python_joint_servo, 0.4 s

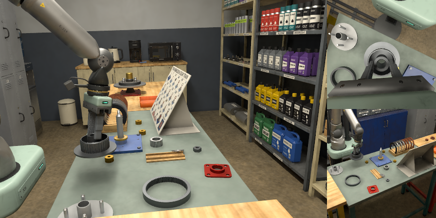R joints -16 6 -1 132 -4 54 -13, 336 66 965, -17 -10 -98, -50 86 0, 42. Torso joints 497. Base. Camera 474 -727 1247, 10 96 -26, 99 -11 -3
arm.servo_j([-0.280, 0.096, -0.024, 2.299, -0.064, 0.941, -0.229])
arm.gripper.move(0.042)
torso.move(0.497)
base.move(0.000, 0.000, 0.000)

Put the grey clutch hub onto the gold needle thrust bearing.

arm.servo_j([-0.389, 0.127, 0.069, 2.079, -0.026, 1.134, -0.057])
arm.gripper.move(0.032)
